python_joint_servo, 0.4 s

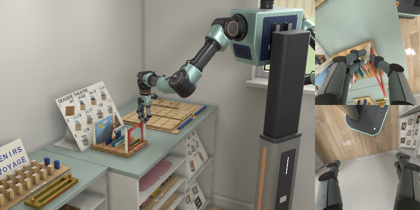R joints -58 6 126 4 -67 -16, 94 -254 70, 0 0 -100, 94 34 0, 126, tips 0 -75 146, 12 74 147, -12 74 147. L joints -7 46 95 44 -82 7, 401 471 144, 7 1 -100, -100 -6 -7, 3, tips 0 12 144, 12 -10 146, -12 -6 146. Torso joints 917. Base. Camera -1258 1449 882, 80 -51 -32, -54 -84 0
right.servo_j([-1.016, 0.109, 2.192, 0.063, -1.173, -0.280])
right.gripper.move(0.126)
right.move_thumb(0.000, -0.075, 0.146)
right.move_index(0.012, 0.074, 0.147)
right.move_middle(-0.012, 0.074, 0.147)
left.servo_j([-0.127, 0.796, 1.657, 0.777, -1.438, 0.127])
left.gripper.move(0.003)
left.move_thumb(0.000, 0.012, 0.144)
left.move_index(0.012, -0.010, 0.146)
left.move_middle(-0.012, -0.006, 0.146)
torso.move(0.917)
base.move(0.000, 0.000, 0.000)

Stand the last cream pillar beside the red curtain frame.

left.servo_j([-0.125, 0.785, 1.647, 0.766, -1.434, 0.120])
left.gripper.move(0.000)
left.move_thumb(0.000, 0.006, 0.142)
left.move_index(0.012, -0.003, 0.143)
left.move_middle(-0.012, -0.004, 0.146)
